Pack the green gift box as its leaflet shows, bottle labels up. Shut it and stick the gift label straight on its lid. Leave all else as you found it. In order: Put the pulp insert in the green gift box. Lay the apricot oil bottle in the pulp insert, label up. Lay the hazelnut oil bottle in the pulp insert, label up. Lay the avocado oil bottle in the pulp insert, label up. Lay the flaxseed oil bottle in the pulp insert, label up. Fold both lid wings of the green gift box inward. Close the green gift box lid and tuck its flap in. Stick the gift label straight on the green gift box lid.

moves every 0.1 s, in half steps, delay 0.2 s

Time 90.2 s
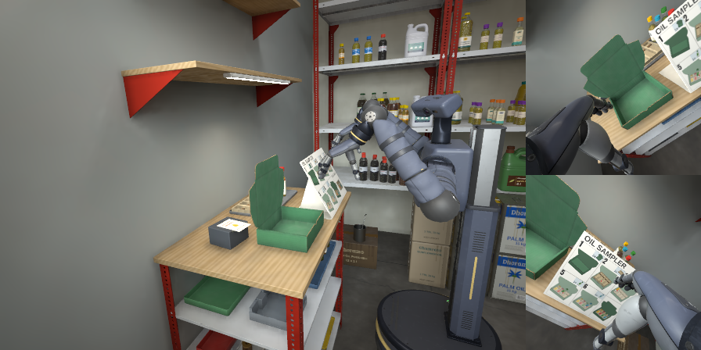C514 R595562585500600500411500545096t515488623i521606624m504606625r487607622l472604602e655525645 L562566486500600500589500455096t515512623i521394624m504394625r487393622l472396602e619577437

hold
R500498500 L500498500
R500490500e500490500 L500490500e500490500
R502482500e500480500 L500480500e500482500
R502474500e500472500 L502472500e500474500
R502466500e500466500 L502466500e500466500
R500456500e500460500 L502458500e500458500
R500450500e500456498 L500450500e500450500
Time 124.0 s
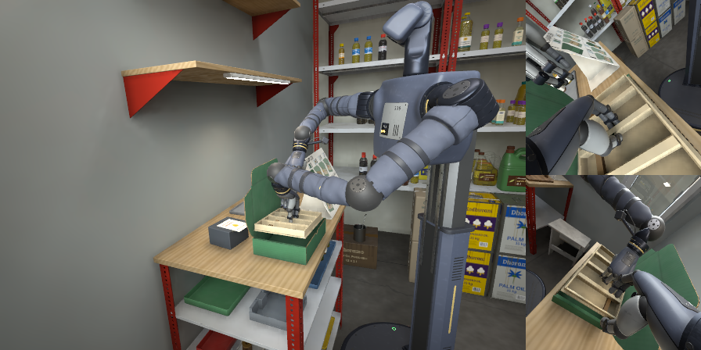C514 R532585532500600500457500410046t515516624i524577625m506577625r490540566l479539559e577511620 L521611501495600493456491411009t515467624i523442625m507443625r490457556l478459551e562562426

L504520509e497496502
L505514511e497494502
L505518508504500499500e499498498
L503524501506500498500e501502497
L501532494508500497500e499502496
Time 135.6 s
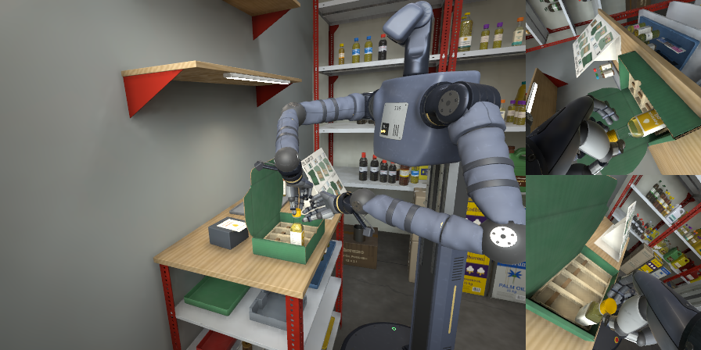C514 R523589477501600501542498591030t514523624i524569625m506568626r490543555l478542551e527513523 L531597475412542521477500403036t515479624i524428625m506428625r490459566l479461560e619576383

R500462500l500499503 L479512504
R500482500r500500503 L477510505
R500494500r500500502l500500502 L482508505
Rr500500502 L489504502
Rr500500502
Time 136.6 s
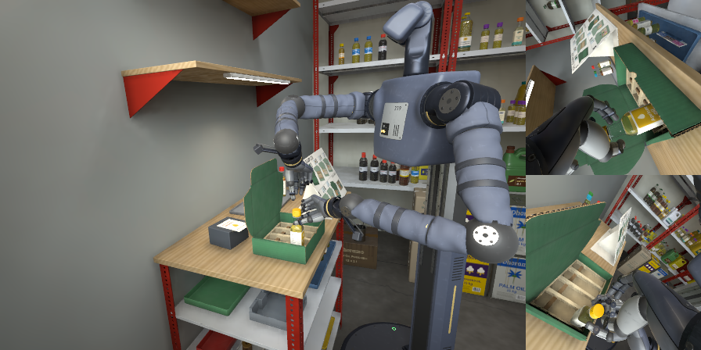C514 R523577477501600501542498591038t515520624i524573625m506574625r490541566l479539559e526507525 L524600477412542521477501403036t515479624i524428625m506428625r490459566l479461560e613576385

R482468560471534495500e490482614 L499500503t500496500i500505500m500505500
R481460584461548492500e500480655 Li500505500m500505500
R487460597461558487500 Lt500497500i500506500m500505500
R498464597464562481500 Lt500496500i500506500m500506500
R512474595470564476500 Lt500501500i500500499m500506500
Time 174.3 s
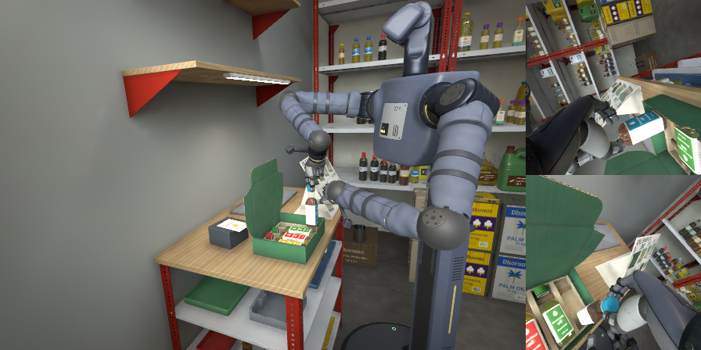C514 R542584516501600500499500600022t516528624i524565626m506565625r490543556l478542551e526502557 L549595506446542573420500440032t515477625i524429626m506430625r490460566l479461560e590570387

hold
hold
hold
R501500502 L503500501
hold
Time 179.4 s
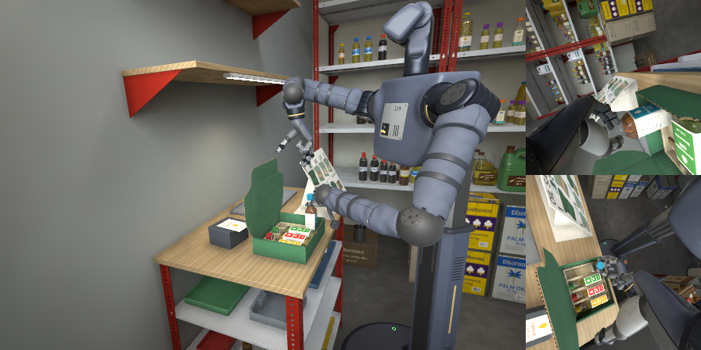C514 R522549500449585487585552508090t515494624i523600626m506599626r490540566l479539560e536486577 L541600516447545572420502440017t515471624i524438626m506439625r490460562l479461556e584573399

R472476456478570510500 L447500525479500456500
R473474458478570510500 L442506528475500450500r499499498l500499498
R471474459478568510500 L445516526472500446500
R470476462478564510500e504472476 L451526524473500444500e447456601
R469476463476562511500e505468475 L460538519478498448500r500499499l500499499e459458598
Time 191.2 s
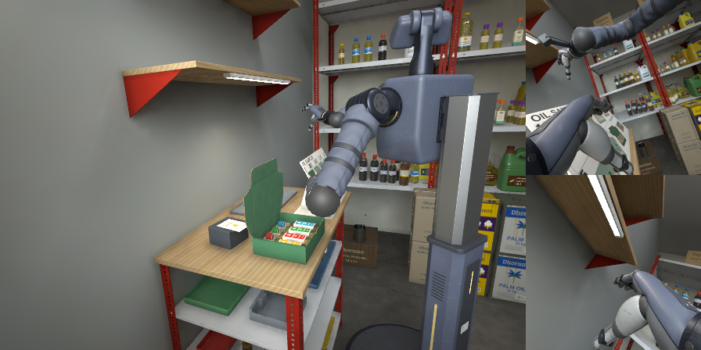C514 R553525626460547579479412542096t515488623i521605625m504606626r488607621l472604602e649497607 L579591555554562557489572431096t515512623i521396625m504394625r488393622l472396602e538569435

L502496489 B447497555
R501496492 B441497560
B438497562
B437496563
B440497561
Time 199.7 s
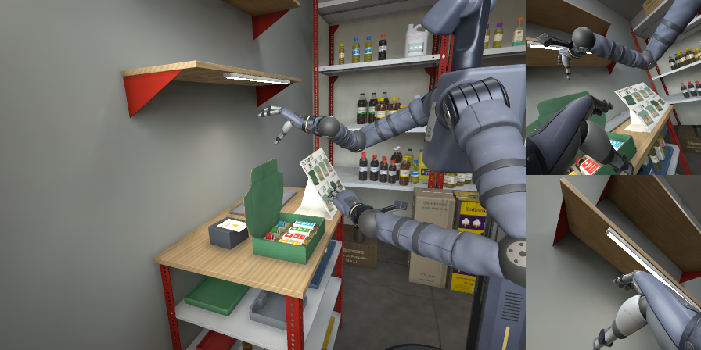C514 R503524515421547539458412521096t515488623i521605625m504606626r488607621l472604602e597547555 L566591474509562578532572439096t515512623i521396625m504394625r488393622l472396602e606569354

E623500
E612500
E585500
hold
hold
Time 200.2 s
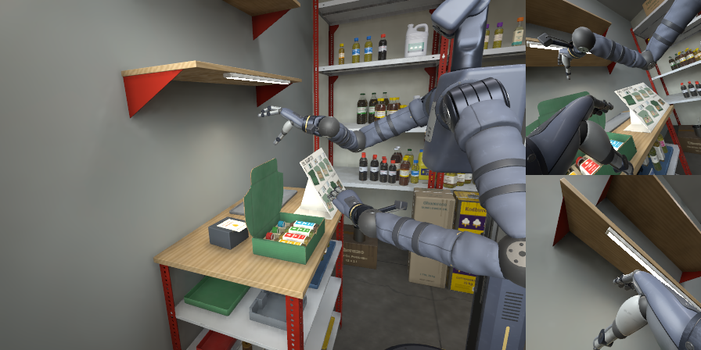C514 R503524515421547539458412521096t515488623i521605625m504606626r488607621l472604602e597547555 L566591474509562578532572439096t515512623i521396625m504394625r488393622l472396602e606569354

hold
hold
hold
hold
hold
hold
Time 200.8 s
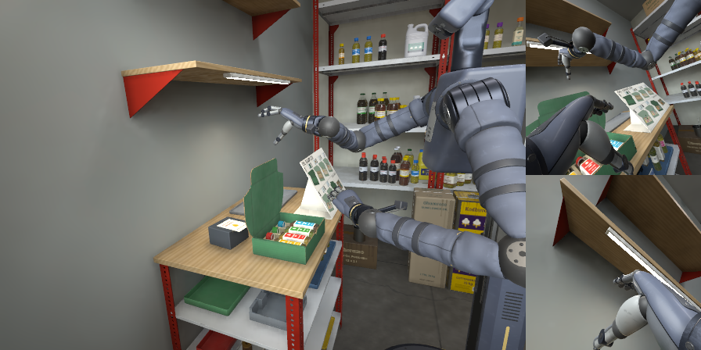C514 R503524515421547539458412521096t515488623i521605625m504606626r488607621l472604602e597547555 L566591474509562578532572439096t515512623i521396625m504394625r488393622l472396602e606569354

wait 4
R500508500500498500500t500511502i500492501m500493500r500492500l500495503 L480498499494502494500t500491502i500507501m500508500r500508500l500505503
R500520500497494499500t500516502i500488501m500488500r500488500l500491505 L456496497486504486500i500512501m500512500r500512500l500509505
R498538501497492499500t500514501r500488500l500491504 L421496493478500474500t500492501i500510500m500512500r500512500l500509504e385442489
R496552501497490499500t500510500i500495499m500489500r500488500l500491504 L396494489470494464500t500495500m500505500r500505500l500504502e380436499
R497564499498492501500t500508499i500494499m500489500r500488500l500492503 L381490484466484459500i500499499m500504500r500504500l500502501e389428504
R500574494501496502500t500510500i500491500m500488500r500488500l500490502 L379488483465474457500t500496500i500500499l500501501e403430510
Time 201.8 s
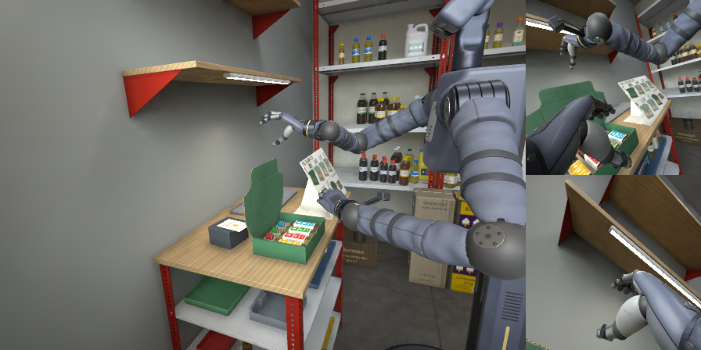C514 R503530515419548535456412520075t515503625i521592626m504595626r488595621l472595607e599549556 L554590472519569570541559430081t515503625i521409626m504406625r488405622l472405607e591562352

R501570491501500502500t500510500i500490500m500488500r500489500l501488501 L382486481470464460500t500496501i500502500m500502500l501502501e426440514
R501558491503504501500t500504500i500490500m500495500r500495500l500496500 L391488482476456462500t500500499i500500499l501500500e450460514
R495550493503508501500t500502500i500496500m500495500r500496500l500497499 L398490482479450467500t500496500i500502500m500502500l500501500
R487546498502508499500t500502500i500496500l500498500 L398494484482442475500t500488501i500506501m500504500
R481538505502506499500t500507499i500497499m500496499 L399496486489434483500t500499500i500499500m500499500
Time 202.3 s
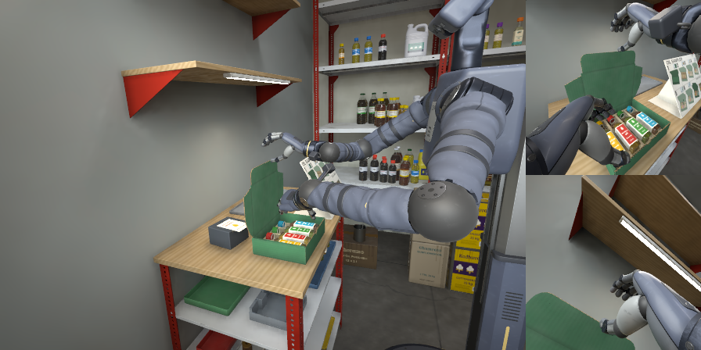C514 R503548513419547535457412519050t515515625i521580626m504580626r488579622l473582610e604557555 L523588467529577557576517438075t515499625i521409625m504408625r488408622l473406607e568546355

R484528508t500502500i500498500m500499500l500499500 L403502491498430494500m500498500
R489516506i500499500 L412508498506430504500
R495506504 L421512510519434517500
L432516523526442525500
L449522536527458526500t500501500
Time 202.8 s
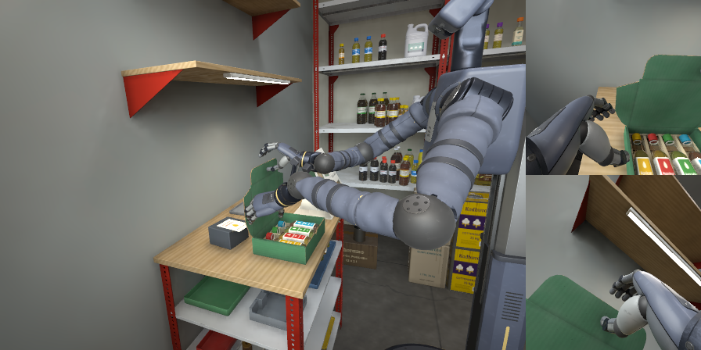C514 R499556514420547538458412520044t515517625i521577626m504577626r488578622l473579609e603560551 L495588464497576565599509493074t515497624i521408625m504408625r488408622l472407607e565554362

L466528542523476522500
L483536536513488512500
L495534521
R502500499 L501520508
hold
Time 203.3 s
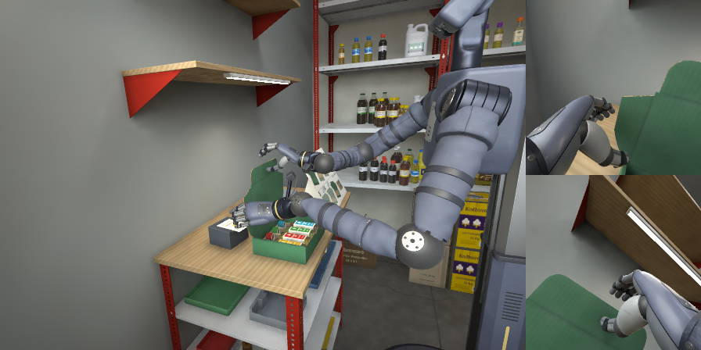C514 R498556515420547538458412520045t515517625i521577626m504577626r488578622l473580609e603560551 L483595473467561572594524523075t515498624i521408625m504408625r488408622l472407607e577578384

hold
L501500502
R500504500
R500516500
R502526499e504504499
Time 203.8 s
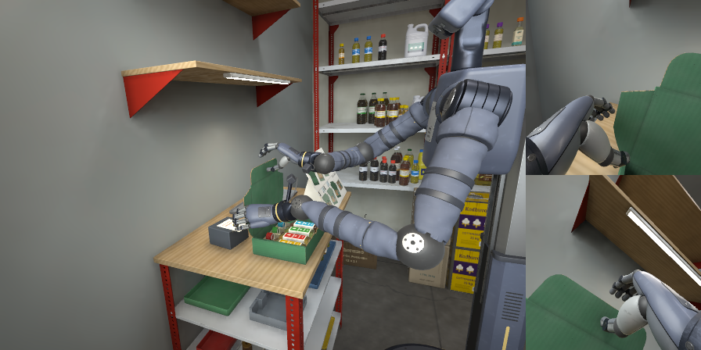C514 R499556515420547538458411520045t515517625i521577626m504577626r488578622l473580609e603560551 L483596474467560572594525523075t515498624i521408625m504408625r488408622l472407607e578579386

R504532499501500502500e506506498
R506534500503500508500e507512495
R511528496511500526500e509518488
R517522494520502542500e506518481
R518520491526502554500e497516467
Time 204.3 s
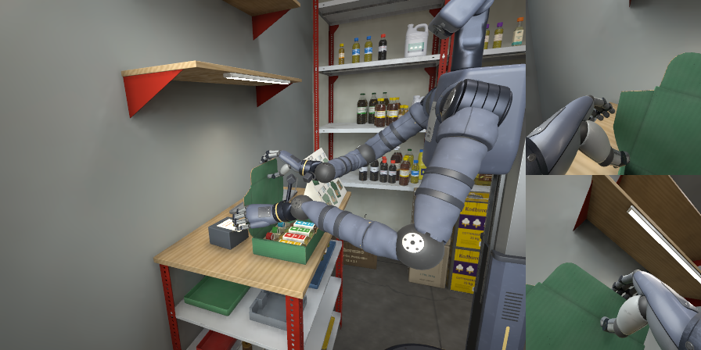C514 R500563514418542539462409518045t515517625i521577626m504577626r488578622l473580609e605562550 L483596474467560572594524523075t515498624i521408625m504408625r488408622l472407607e578579386

R516524490530500559500e487514454
R512524493529498556500l500498500
R511524494522498543500r500497500
R512528491511500526500t500498500i500497499l500497500
R516534490503500508500t500496500i500496499
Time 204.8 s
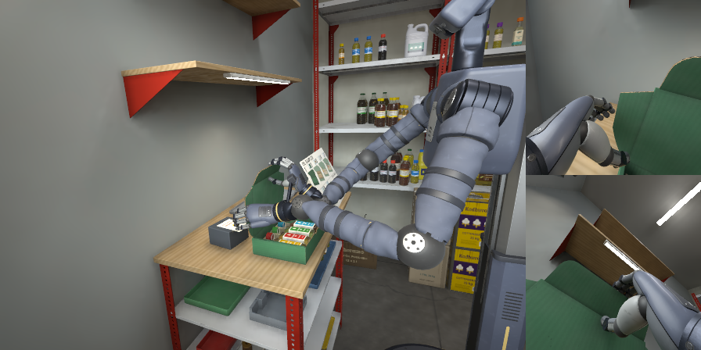C514 R504566512410488542511401495044t515519624i521579626m504577626r487580622l473581609e603566541 L484596474467560572594525523075t515498624i521408625m504408625r488408622l472407607e578579386

R518540491497500492500i500494499r500495499
R516542492492500484500t500499500i500492499r501493499l500495501
R511540494487502477500l500495501
R506540498485500471500t500501500i500493500m499498499r501494499l500495501
R500540500485500471500r500494499
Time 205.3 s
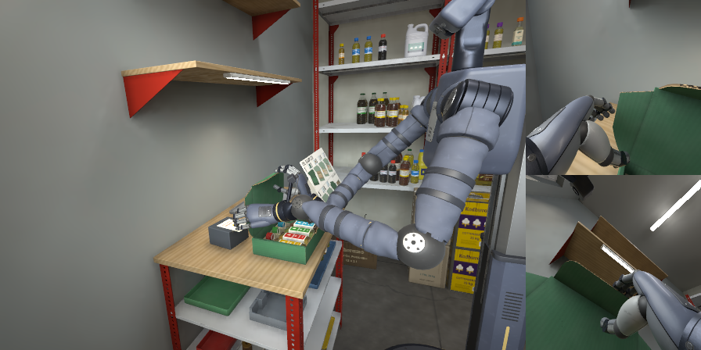C514 R509573510410488542511401495047t515516624i521578625m504579626r487580622l472580609e605569536 L484596474467560572594525523075t515498624i521408625m504408625r488408622l472407607e578579386

R494540502487500471500r500495499
R491534505489500474500m500497499l500502500
R491528505491500480500l500503500
R493518505r500499500
R497508503498500494500r500502500
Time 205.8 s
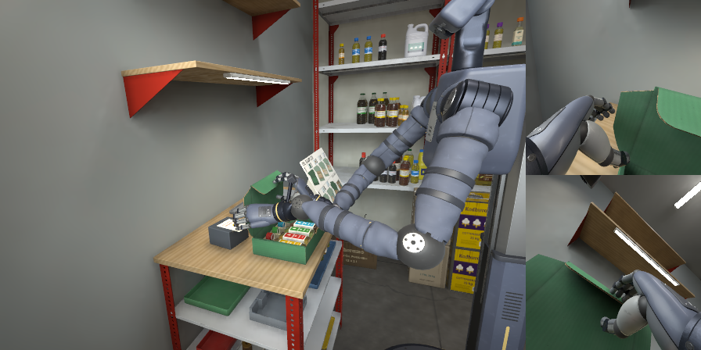C514 R509583510410514542487401506046t515517624i521577625m503579625r488574621l472577610e610572539 L484596474467560572594525523075t515498624i521408625m504408625r488408622l472407607e578579386

Ri500495499m501495499r500503501
Rr500503501
R499502503t500494500i500502500m501502500r500508501l500507499
R504486499501502502500t500486500i500514500m500511500r500515500l500514498
R511470496501502504500t500486500i500517500m500514500r500514500e499492515
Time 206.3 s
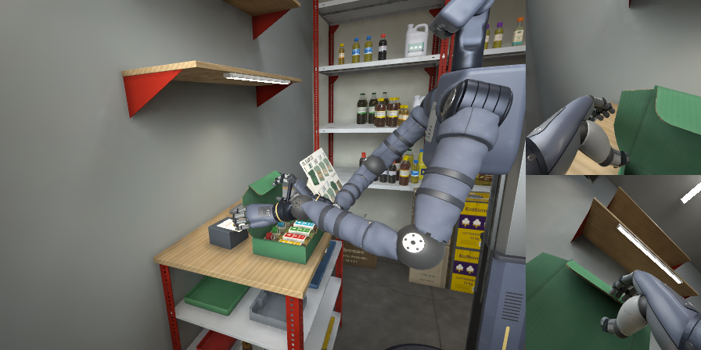C514 R508584510411517542484402508044t515517624i521575625m504577625r488577622l472579610e610572540 L483596474467560572594525523075t515498624i521408625m504408625r488408622l472407607e578579386

R520456491501500502500i500515500m500514500 L500500500
R528448490497498499500i500510500m500510500r500504500
R535446496492498496500i500501500m500505500l500501500
R533452516482492496500i500497500m500499500l500500501
R522464560463482498500m500496500l500501500
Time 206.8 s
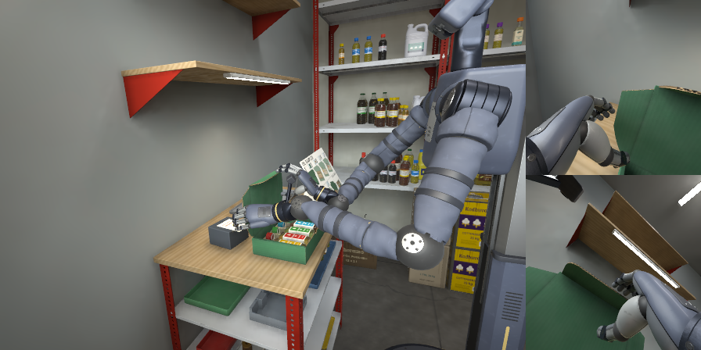C514 R514574508411517541485402508079t515502624i521596625m504596625r487592622l472593608e612571545 L483596474467560572594524523075t515498624i521408625m504408625r488408622l472407607e578579386

R510476603447476500500e553472593
R505490624437480497500i500499500l500501500e560464593
R503502625433486492500e563466579
R502514612434492488500e556472560
R501528596438500482500e544478544
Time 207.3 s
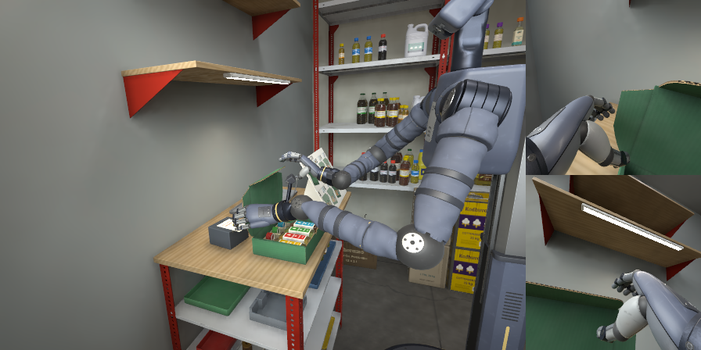C514 R517568530407534515477415547075t515502624i521592625m504593625r487593622l472594607e623566565 L483596474467560572594524523075t515498624i521408625m504408625r488408622l472407607e578579386

R501546572445504478500e530486525
R503558550451506477500e520494514
R508560529460504478500e518498508
R515560512470500481500e517500506
R518560502475496484500
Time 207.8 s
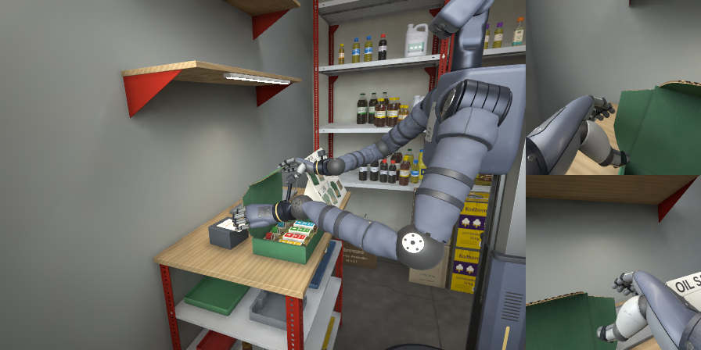C514 R518580549415552492465456583075t515502624i521592625m504592625r487593622l473593608e634560576 L483596474467560572594524523075t515498624i521408625m504408625r488408622l472407607e578579386

R516560496482494485500
R502550495490496491500
R492534495
R490516495
hold
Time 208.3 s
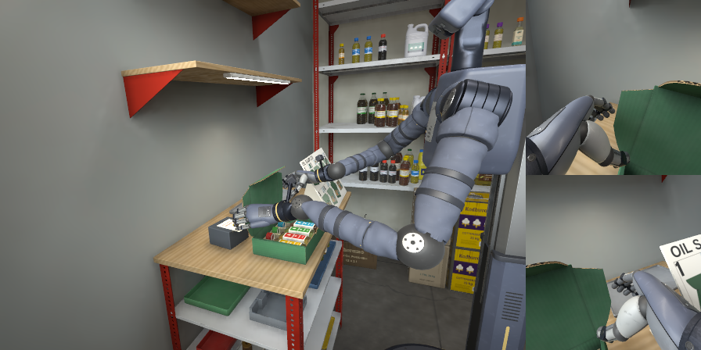C514 R521595549422560480458475588075t515502624i521592625m504592625r487593622l473593608e638562576 L483596474467560572594524523075t515498624i521408625m504408625r488408622l472407607e578579386

hold
hold
R497498491499498498500 L508498510499500498500
R491498482498498494500 L512498517499502496500
R499498475e486496497 L521498516499502496500
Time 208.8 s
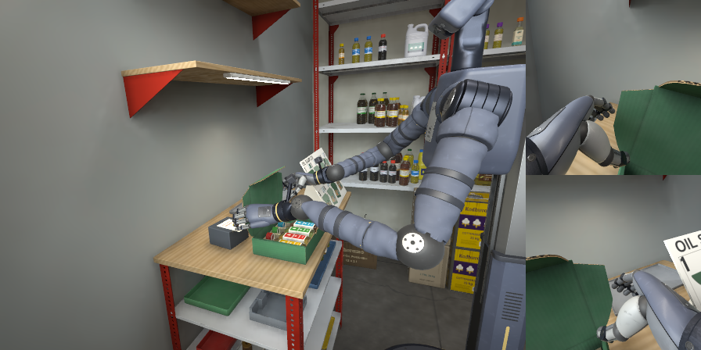C514 R520596548423560480458475587075t515502624i521592625m504592625r487593622l473593608e637563575 L484596474467560572594524523075t515498624i521408625m504408625r488408622l472407607e578579386

R509498473499500498500 L526498507499500496500
R516498473499500498500 L534498505
R516498469 L536498504
R515496465 L535498509
R512498464 L535500513i501502501
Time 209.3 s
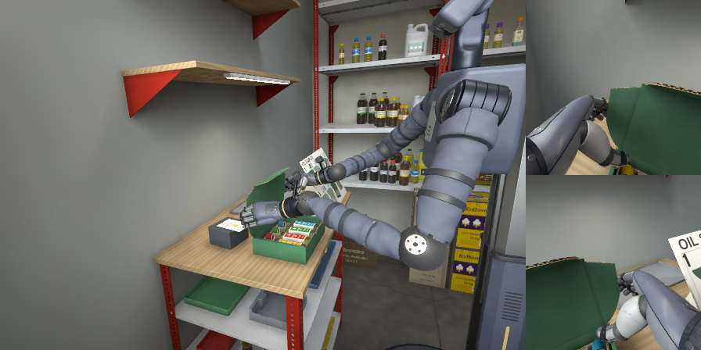C514 R521596542425562479457478588076t515502624i521593625m504593625r487593622l473593608e635563574 L490596477469562572595522522076t515498624i521406625m504408625r488408622l472407607e580580387

R510500464i501497501 L535498515i501503501e515510501
R510498458i502494501 L539498520i502505502e516508503
R510496452r500499500 L542496523i502508502r500501500
R509498461i502492501 L539498520i502508502
R506498464 L532498518
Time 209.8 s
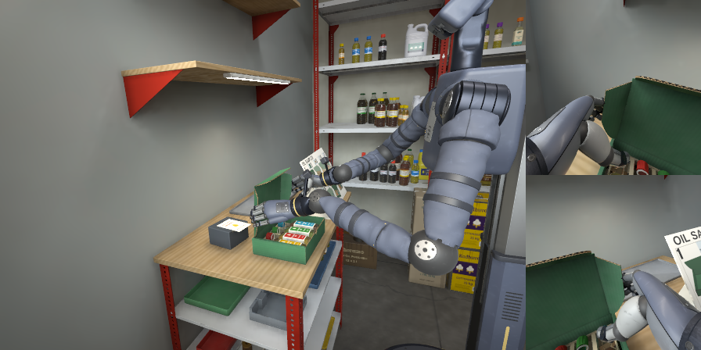C514 R525595534424562479458478588077t515502624i520595625m504592625r487593622l473593608e636566571 L499595479469562572595521523077t515498624i520405625m504408625r488408622l472407607e586583386

R505498466i503491502m500499500 L528498518i503509501
R502498476i503490502 L518498515i503511501
Ri503490502 Li503511501
Ri502490501 Li503511501
R500498494
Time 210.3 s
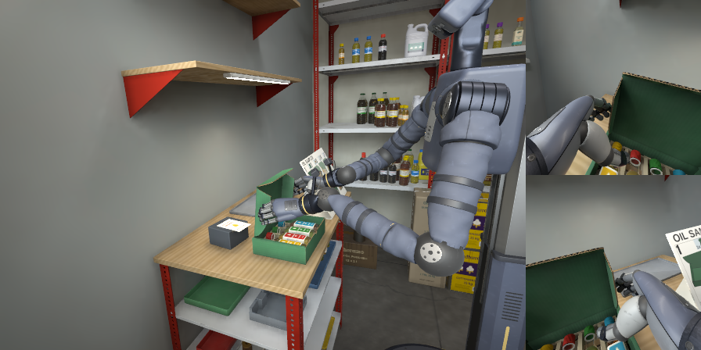C514 R527595528425562479458478588076t515502624i521594626m504592625r487593622l473593608e634569568 L505595482468562572595521523077t515498624i520406625m504408625r488408621l472407607e590585388

Ri502491500 Li502510501
hold
hold
Li502509500
R502496495t500504500i501492500m500496500r500496500l500496501 L505498502t500496500i501507500m500504500r500504500l501509502
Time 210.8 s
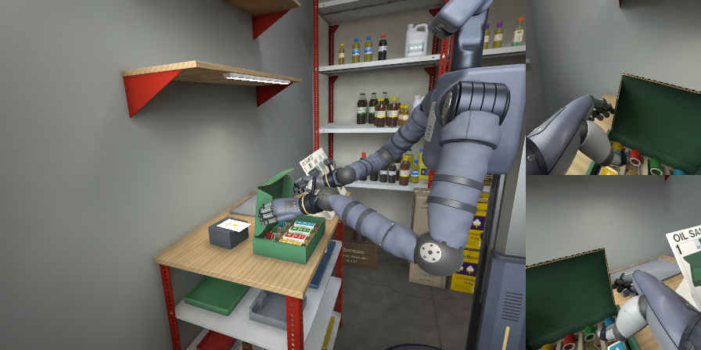C514 R527595528425562479458478588074t515502624i521591625m504592625r487593622l473593608e634569568 L505596482468562571595521523076t515498624i521408626m504408625r488408621l472407607e590585388

R510496503501492502500t500512500i500487500m500488500r500489500l500488502e509488518 L505498490501508502500t500488500i500512500m500512500r500512500l501511502
R522496513501488502500t500512500m500488500r500489500l500488501e524480532 L505496473501512502500i500512500m500512500r500512500
R537494514500484500500t500511500i500488500m500489500r500489500l500491500e542474540 L513494459500518500500t500489500i500512500m500512500r500511500l500505500
R550492509502480499500t501500500i500501500m500502500r500498500l499501499e550470544 L521490454498520501500t500499500i500499500m500498500r500501500l500499500
R554478502509484497500t500501500i500501500m500504500 L526484454489514504500t500499500i500498500m500496500l500499500
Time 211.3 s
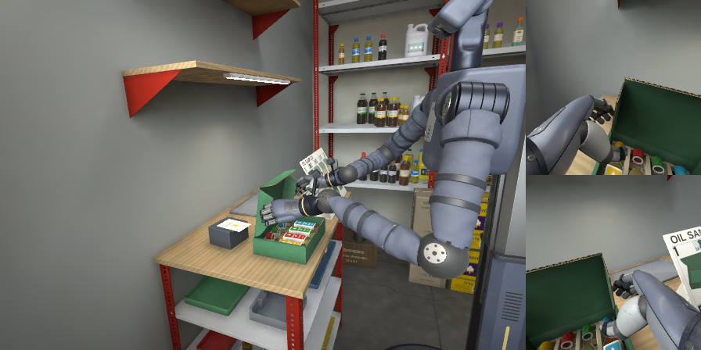C514 R530595530425562476453478586054t515512624i521583626m504581625r487582622l473581610e637567571 L505595478472562573596522518056t515488624i521416626m504419626r488419622l473417609e589584384

R548456497519490493500t500506499i500496499m500499499r500500499l500501500 L524474461476506504500t500494499i500504499m500502499r500499500l499500500
R532420499536500483500t500508499r500496500l500497500 L506458470455496506500t500492499r500503500l500505500
R514394503552506468500t500508500i500494500m500495500r500496500e429460509 L486444473436492506500t500492499i500506499r500504500l500504500
R491390510554496455500t500499501e402436512 L466432478429504498500t500501500i500503500m500502500
R469398515545482447500t500506499i500496500e403416514 L453426483431520491500t501491499i500505500m500502500
